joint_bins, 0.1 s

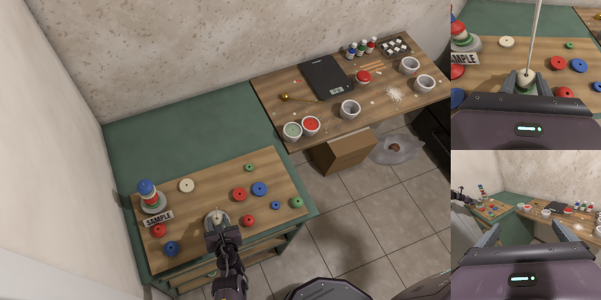R joints 57 127 -111 109 36 56 -102, 313 -479 1127, 79 58 -22, 60 -80 2, 110. L joints 32 77 -74 104 7 -17 -103, 547 338 929, 81 -15 -57, -18 -98 0, 41. Torso joints 826. Base. Camera 245 452 2033, 42 -20 -88, -42 -91 0

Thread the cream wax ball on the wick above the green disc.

128 128 128 128 128 128 128 255 127 127 128 127 129 129 128 153 128 128 128 128
